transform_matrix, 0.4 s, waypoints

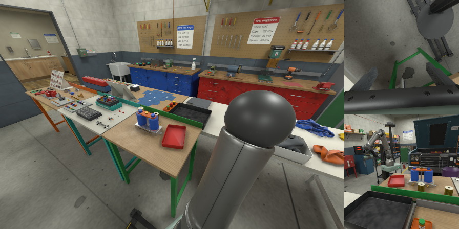R 168 -406 162, 0 0 -100, 0 100 0, 110. Base. Camera 7 101 694, 70 -46 -55, -54 -84 0
matrix: -1.000 0.000 0.001 0.168 0.000 1.000 0.001 -0.406 -0.001 0.001 -1.000 0.162; gripper: 0.110
base: 0.000 0.000 0.000

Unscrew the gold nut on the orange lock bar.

matrix: -1.000 -0.001 0.000 0.168 -0.001 1.000 0.000 -0.406 0.000 0.000 -1.000 0.162
base: 0.114 0.059 -0.123
